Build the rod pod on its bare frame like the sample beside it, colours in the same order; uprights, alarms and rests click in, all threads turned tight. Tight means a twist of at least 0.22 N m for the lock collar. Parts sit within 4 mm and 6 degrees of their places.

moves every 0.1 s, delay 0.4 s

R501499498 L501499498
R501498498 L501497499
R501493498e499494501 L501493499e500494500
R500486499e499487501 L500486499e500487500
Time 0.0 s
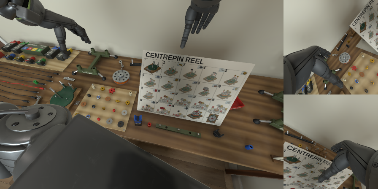C556 R536543332500600500545500589080t513490603i518589604m503590605r489590602l476588586e575489253 L447552333500600500455500411081t513510603i518411604m503411605r489410602l476412586e384526261 E527556

R500479499e499479501 L500479498e500479499
R500472498e499475501 L500472498e500475500
R501468498e500473500 L501468498e500473502
R501467498e500472500 L501467499e500472502
R501469499e499472500 L501469499e500472501
R500471499e499473500 L500471498e500473500
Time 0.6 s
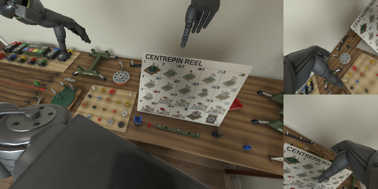C556 R536542332500600500545500589080t513490603i518589604m503590605r489590602l476588586e575489252 L447552333500600500455500411081t513510603i518411604m503411605r489410602l476412586e384526261 E527556

R500473498e499474501 L500473498e500474500
R500473498e500474501 L500473498e500474500
R500473498e500473501 L501473498e500473500
R501472498e500472501 L501472498e500472500
R501471498e499472500 L501471498e500472500
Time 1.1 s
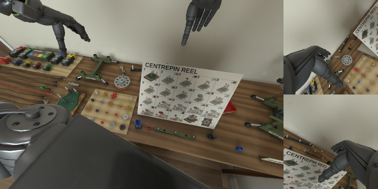C556 R536541332500600500545500589080t513490603i518589604m503590605r489590602l476588586e575488252 L447551333500600500455500411081t513510603i518411604m503411605r489410602l476412586e384526261 E527556

R501473498e499473501 L500473498e500473500
R500474498e499473501 L500473498e500473500
R500472498e499473501 L501472499e500473501
R500472499e499473501 L501472499e500473501
R501473499e500473501 L501473499e500473500
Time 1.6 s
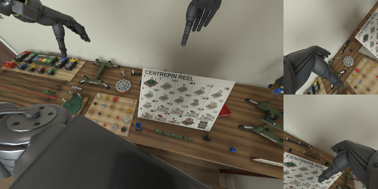C556 R536541332500600500545500589080t513490603i518589604m503590605r489590602l476588586e575489252 L447551332500600500455500411081t513510603i518411604m503411605r489410602l476412586e384526261 E527556

R501478498e500473502 L501477498e500473498
R501484498e500479502 L500483498e500479498
hold
hold
hold
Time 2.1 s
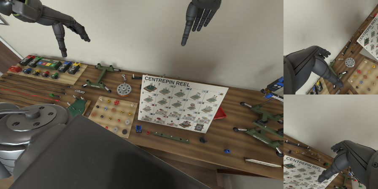C556 R536541332500600500545500589080t513490603i518589604m503590605r489590602l476588586e575489252 L447551333500600500455500411081t513510603i518411604m503411605r489410602l476412586e384526261 E527556

hold
E492499
E470495
E438489
E404483
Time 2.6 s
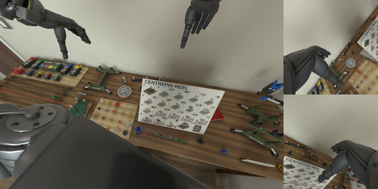C556 R536543332500600500545500589080t513490603i518589604m503590605r489590602l476588586e575489253 L447553333500600500455500411081t513510603i518411604m503411605r489410602l476412586e384526261 E527556

E375478
E355475
E346473
E349473
L502499499 E365476
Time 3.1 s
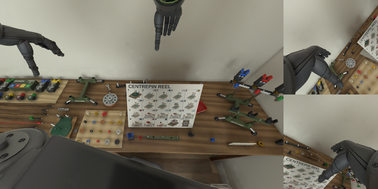C554 R510543337500600500521500598080t513490603i518589604m503590605r489590602l476588586e567490270 L423553314500600500479500402081t513510603i518411604m503411605r489410602l476412586e381527229 E512553

E391481
E425487
hold
hold
hold
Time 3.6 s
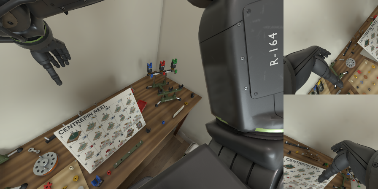C546 R435546312500600500448500585080t513490603i518589604m503590605r489590602l476588586e523492303 L388556236500600500552500415081t513510603i518411604m503411605r489410602l476412586e416529145 E469546

hold
hold
hold
hold
E506500
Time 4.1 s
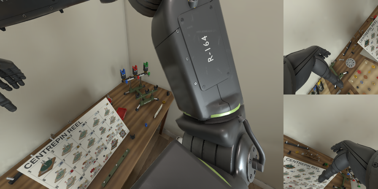C544 R420547296500600500432500573080t513490603i518589604m503590605r489590602l476588586e508493305 L389557213500600500568500427081t513510603i518411604m503411605r489410602l476412586e435530129 E457544

E521500
E544500
E572501
E599501
E625501
E646501
E663501
E674501
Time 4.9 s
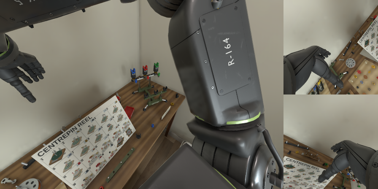C544 R430547307500600500443500582080t513490603i518589604m503590605r489590602l476588586e518493303 L388556229500600500557500418081t513510603i518411604m503411605r489410602l476412586e421530140 E465544

E680501
E680501
E674501
E662501
E644501
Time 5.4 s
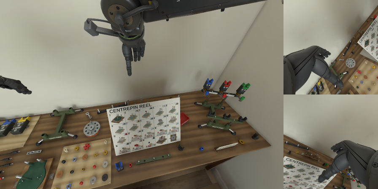C544 R502546335500600500514500599080t513490603i518589604m503590605r489590602l476588586e564493272 L417556307500600500486500401081t513510603i518411604m503411605r489410602l476412586e381530218 E508544

E622500
E596500
E567500
hold
hold
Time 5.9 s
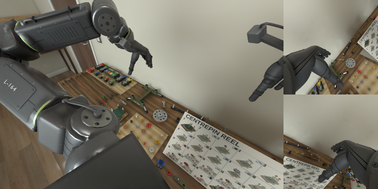C545 R584546296500600500586500552080t513490603i518589604m503590605r489590602l476588586e574493208 L509556344500600500414500448081t513510603i518411604m503411605r489410602l476412586e417530316 E559544

hold
hold
hold
hold
hold
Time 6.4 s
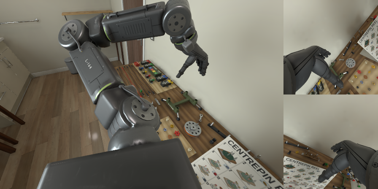C545 R602546263500600500598500518080t513490603i518589604m503590605r489590602l476588586e562493184 L548556334500600500402500482081t513510603i518411604m503411605r489410602l476412586e453530340 E580544

R499498498 L499498498
R499493498e500493501 L499493498e500493500
R499484499e500485501 L499484498e500485500
R499475499e500477501 L499475499e500477500
R498469499e500473501 L499468499e501473501
R498467498e500472500 L499467499e501472501
R499468498e500472500 L499468498e501472501
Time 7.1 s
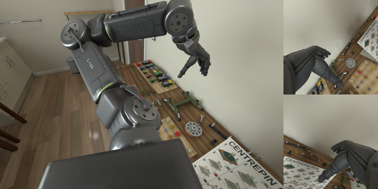C545 R602546262500600500598500518080t513490603i518589604m503590605r489590602l476588586e562493183 L549556334500600500402500482081t513510603i518411604m503411605r489410602l476412586e454530341 E580544

R499473498e500473501 L499474498e500473500
R499482499e501477501 L499482498e498477499
hold
hold
hold
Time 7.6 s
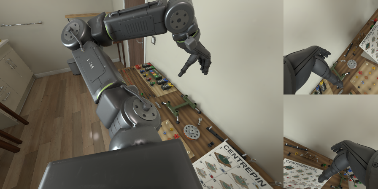C545 R602545262500600500598500518080t513490603i518589604m503590605r489590602l476588586e562494183 L549555334500600500402500482081t513510603i518411604m503411605r489410602l476412586e454531341 E580544

hold
R499499498 B501500500
B507498498
B519494496
B532489493
B542486491
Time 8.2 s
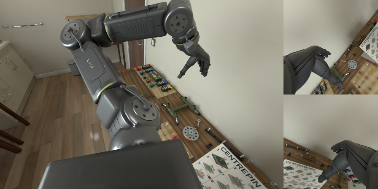C545 R602547262500600500598500518080t513490603i518589604m503590605r489590602l476588586e562493184 L549556334500600500402500482081t513510603i518411604m503411605r489410602l476412586e453530340 E580544

B549483489
B552482488
B552482488
B547484489
B540487491
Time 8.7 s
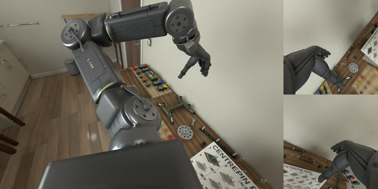C545 R603546262500600500598500518080t513490603i518589604m503590605r489590602l476588586e565493183 L550556333500600500402500482081t513510603i518411604m503411605r489410602l476412586e457529340 E580544

B529490493
B517495496
hold
hold
hold
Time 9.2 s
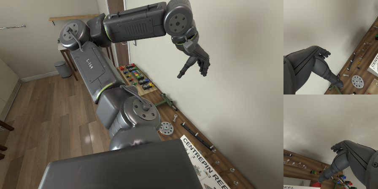C545 R601547262499600500598501518080t513490603i518589604m503590605r489590602l476588586e560492184 L548557334499600500402499482081t513510603i518411604m503411605r489410602l476412586e451530340 E580544

hold
hold
hold
hold
hold
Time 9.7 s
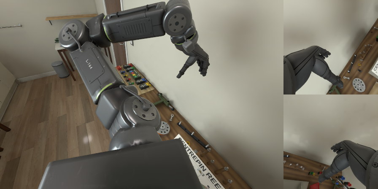C545 R601546262500600500598500518080t513490603i518589604m503590605r489590602l476588586e562492184 L548556334500600500402500482081t513510603i518411604m503411605r489410602l476412586e453530340 E580544

hold
hold
Lr500501500
R501500498 Li501500500r500515501l500505502
Li502500500m501500500r500540492l503528506
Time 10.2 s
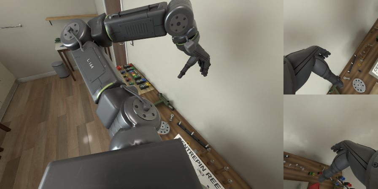C545 R602547262500600500598500518080t513490603i518589604m503590605r489590602l476588586e561493184 L549556334499600500402499482081t513510603i518411604m503411605r489410602l476412586e453530341 E580544

Lm502500500r502552467l506550491
Lr502537454l506547467
Ll502526462
Ll501504474
Ll501499492
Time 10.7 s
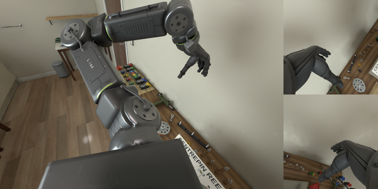C545 R602547262500600500598500518080t513490603i518589604m503590605r489590602l476588586e562493184 L549556334500600500402500482081t513510603i519411604m504411605r489429602l477422590e454530341 E580544

L500501499500499500500t500498501i500505501m500502500r500500498l500499496
L498511506500494500500t500493501i500510501m500508500
L496525515500488500500t500489501i500514501m500512500
L493542527500479500500t500487501i500512500m500512500
L491554536501473500500t500488500i500511500m500512500l501500500
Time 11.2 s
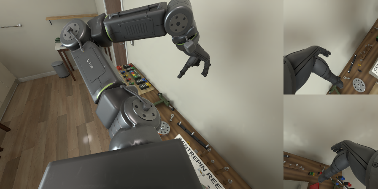C545 R602546262500600500598500518080t513490603i518589604m503590605r489590602l476588586e562493184 L549556334500600500402500482081t513511603i520411604m505411605r491466556l482468552e454530340 E580544

L490562542501469500500t500489500i500509500m500512500
L489566544501468500500t500495500i500504500m500505500
L490567544501467500500t500496500i500503500m500505500e512502511
L489568544501467500500m500501500e518513519
L490568544501466500500t501485498i500508499m500508498r500500499l500500499
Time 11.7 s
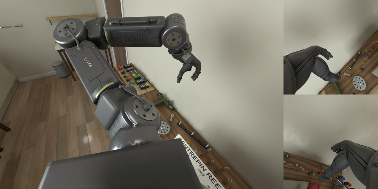C545 R602546262500600500598500518080t513490603i518589604m503590605r489590602l476588586e562493184 L547568342500600499407499464056t513496605i520429606m505425605r491466555l482467550e451528337 E580544

L489567545501466500500t500498500i501500500m500501500r500500501l501500500
L490567544501466500500i500498500r500500501l500500501
L489567544502466500500l500500501
L490568544502466500500
L490568545502466500500
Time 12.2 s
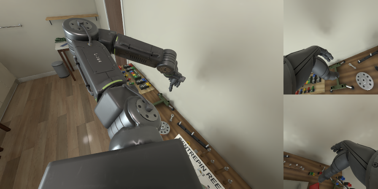C545 R602547262500600500598500518080t513490603i518589604m503590605r489590602l476588586e562493184 L543596360500600499433499426038t513486604i520436605m505435605r491466555l482467550e455529341 E580544

L490568545501466500500
L490568545501467500500
L490567545501467500500
L490567545502467501500
L490567544502466501500
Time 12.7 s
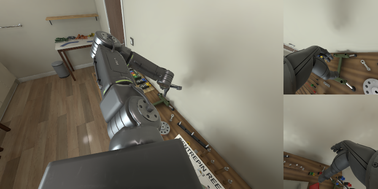C545 R602547262500600500598500518080t513490603i518589604m503590605r489590602l476588586e562493183 L540624379500600499474499403040t513487605i520434605m505434605r491466556l482467551e468541352 E580544

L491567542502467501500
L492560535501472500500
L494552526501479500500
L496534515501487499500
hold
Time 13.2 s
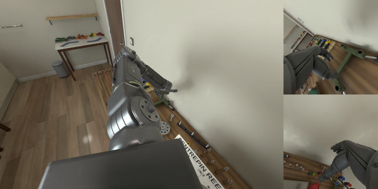C545 R602547262500600500598500518080t513490603i518589604m503590605r489590602l476588586e562493183 L535652398500600499521499402041t513487605i520434605m505434605r491466556l482467551e486557358 E580544

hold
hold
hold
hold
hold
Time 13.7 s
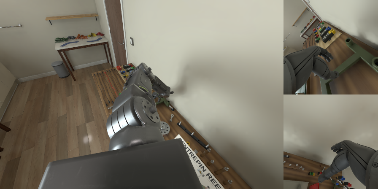C545 R602547262500600500598500518080t513490603i518589604m503590605r489590602l476588586e561493183 L533671408500600499547499412041t513487605i520434605m505434605r491466556l482467551e501573356 E580544

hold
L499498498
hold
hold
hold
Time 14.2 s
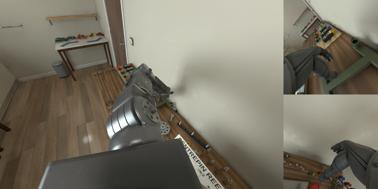C545 R602547262500600500598500518080t513490603i518589604m503590605r489590602l476588586e562493183 L533672408500600500548500412041t513487605i520434605m505434605r491466556l482467551e501574356 E580544

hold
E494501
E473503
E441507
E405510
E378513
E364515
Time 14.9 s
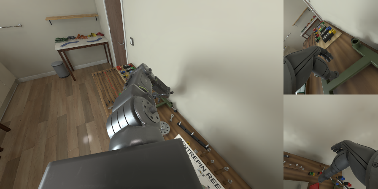C545 R602547262500600500598500518080t513490603i518589604m503590605r489590602l476588586e562493183 L533672408500600500548500412041t513487605i520434605m505434605r491466556l482467551e501574356 E580544

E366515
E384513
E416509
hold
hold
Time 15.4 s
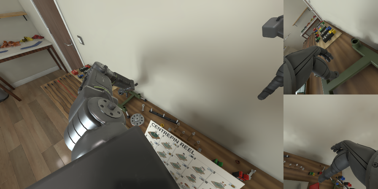C548 R577546304500600500580500560080t513490603i518589604m503590605r489590602l476588586e576492215 L450671404500600500582500443041t513487605i520434605m505434605r491466556l482467551e445572343 E553547

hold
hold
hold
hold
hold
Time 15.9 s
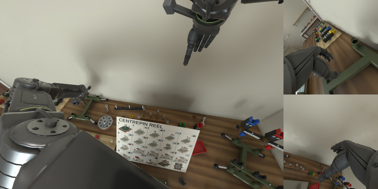C550 R539545329500600500548500588080t513490603i518589604m503590605r489590602l476588586e576491248 L382670367500600500598500482041t513487605i520434605m505434605r491466556l482467551e403572309 E529550

L513494497500508501500t500494500i500505500m500505500
L527490495500517501500
L543484492500528500500t500498500i500502500m500502500
L554480490500536500500t500489498i500505499m500505499r500500499l500500499
L560478489500540500500t500499500i500501500m500501500
L564478489500542500500t500491498i500505499m500505499
L564479489500542499500t500504500i500499500m500499500
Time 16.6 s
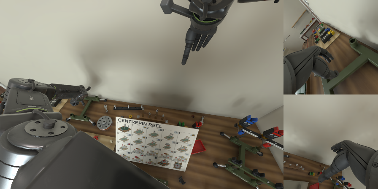C550 R539545330500600500547500588080t513490603i518589604m503590605r489590602l476588586e575491249 L384669366500600500597500476033t513483605i520438605m505438605r491466556l482467551e401570308 E528550

L565480489500543499500r500500501
L564480489500543499500t500505501
L564481489500543500500
L564481489500543500500
L564482489500543500500
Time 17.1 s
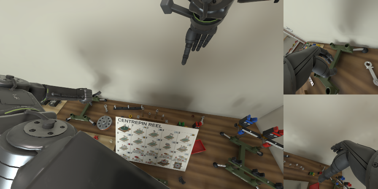C550 R539545330500600500547500588080t513490603i518589604m503590605r489590602l476588586e575491249 L408660363499600500571501430022t513476604i520442605m505442605r491466555l482467550e395562303 E528550

L565484489500542499500
L565485489499542499500
L565486489499543499500
L564486489500543500500
L564488489500543499500
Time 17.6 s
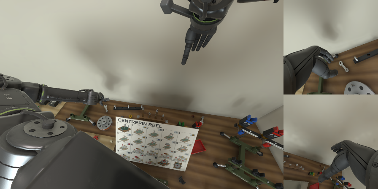C550 R539545330500600500547500588080t513490603i518589604m503590605r489590602l476588586e575491249 L434653359499600500518500402029t513481604i520440605m505440605r491466556l482467550e394559301 E528550

L565489490500543499500e516510519
L565491490500543499500e520510523
L565492490500543500500
L565495490500543500500
L565497490500543500500
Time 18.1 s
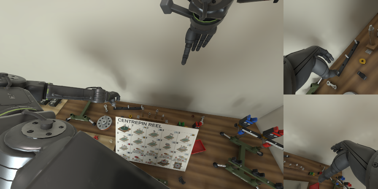C550 R538545330500600500547500588080t513490603i518589604m503590605r489590602l476588586e575491249 L460647355499600500459500409029t513481604i520440605m505440605r491466556l482467550e396561304 E528550

L564499490500542499500
L564500489500542499500
L564501489500542500500
L564502489500542500500
L564503489500543500500
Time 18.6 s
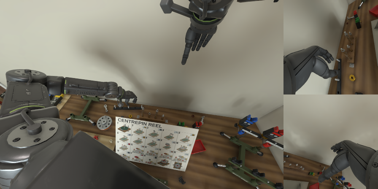C550 R538545330500600500547500588080t513490603i518589604m503590605r489590602l476588586e575491249 L486645351499600500414499448029t513481604i520440605m505440605r491466556l482467550e406565315 E528550

L562504489500541499500e565519520
L554508489500536499500e562520514
L542511491500527499500e550518507
L525510493500517499500e533514503
hold
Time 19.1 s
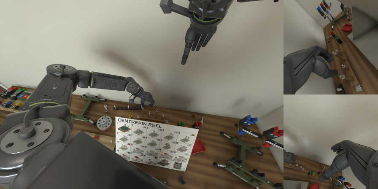C550 R538545330500600500547500588080t513490603i518589604m503590605r489590602l476588586e575491249 L512646348498600500400498505029t513481604i520440605m505440605r491466556l482467550e427570327 E528550

hold
hold
L500499499
hold
L501507499
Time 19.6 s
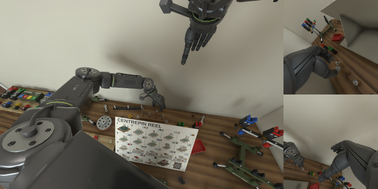C550 R538544330500600500547500588080t513490603i518589604m503590605r489590602l476588586e574490249 L528650345499600500409499541029t513481604i520440605m505440605r491466556l482467550e445576331 E528550

L500521499
L500531499
L499533499
L499525500
L500514499
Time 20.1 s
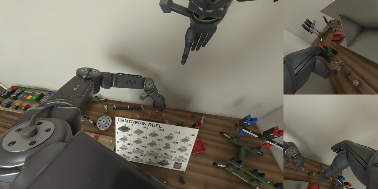C550 R538544330500600500547500588080t513490603i518589604m503590605r489590602l476588586e575490249 L528650345500600500409500541029t513481604i520440605m505440605r491466556l482467550e446576331 E528550

hold
hold
hold
hold
L500499499t500494500i500504500m500504500
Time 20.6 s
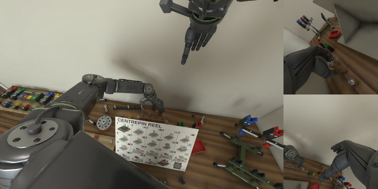C550 R538544330500600500547500588080t513490603i518589604m503590605r489590602l476588586e574490249 L528661346500600500409500541029t513481604i520440605m505440605r491466556l482467550e449583329 E528550

hold
Lt500495500m500504500
Lt500496500i500504500m500504500
Lt500496500m500504500
Lt500496500i500504500m500504500
Lt500496500i500504500m500504500
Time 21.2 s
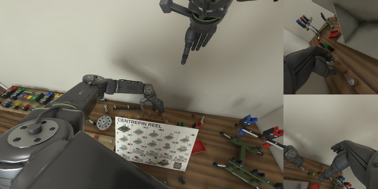C550 R538544330500600500547500588080t513490603i518589604m503590605r489590602l476588586e574490249 L528662346500600500409500541022t513477605i520443605m505443605r491466556l482467550e449583329 E528550

Lt500496500i500504500m500504500
Lt499500500i500501500m500505500
Lt500495498m500501499
Lt501488496i499504499m500503498r500500498l501500499
Lt502484494i499506498m500504497l501500498
